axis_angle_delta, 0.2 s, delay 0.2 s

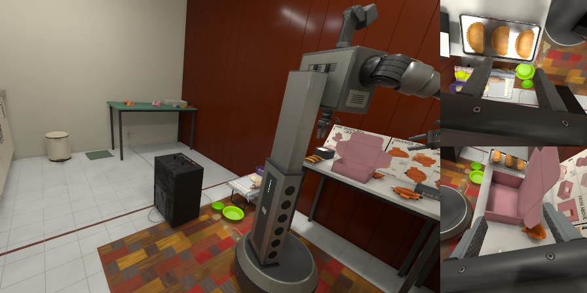R 557 -160 312, -24 80 -55, 69 54 48, 80. L 352 280 212, 0 0 -100, -94 -35 0, 59. Base. Camera -784 -885 514, 28 91 -31, 96 -26 12

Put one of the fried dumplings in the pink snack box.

right position: -0.2 0.0 0.1; rotation: 0.17 -0.79 -0.58 0.1
left position: -0.2 0.0 0.1; rotation: 0.41 -0.91 0.01 0.1
base: 2.4 0.0 0.3
